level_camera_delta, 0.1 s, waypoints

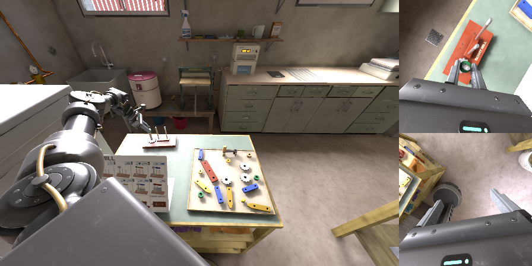R 613 345 -25, 0 100 0, 82 0 -57, 110. L -335 578 693, 45 88 15, 33 -1 -94, 25. Base. Head 35 41. Camera 1510, 0 66 75, 100 0 0

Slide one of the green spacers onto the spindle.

R499500500 L500550500500500500476 B500500500 E498500
